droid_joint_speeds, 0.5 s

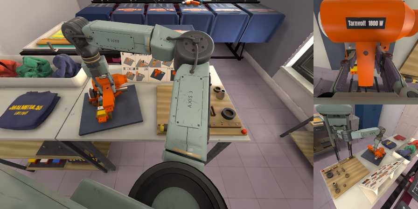R joints -2 112 -87 94 -69 94 62, 554 394 139, 3 -5 -100, 57 -82 6, 43. Torso joints 610. Base. Head 20 50. Camera 228 26 535, 60 22 -77, 34 -94 0

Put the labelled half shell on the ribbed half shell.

[-0.30, 0.01, -0.14, -0.10, -0.06, 0.02, 0.15, 0.69, 0.000, 0.000, 0.000, 0.000, 0.00, 0.00]
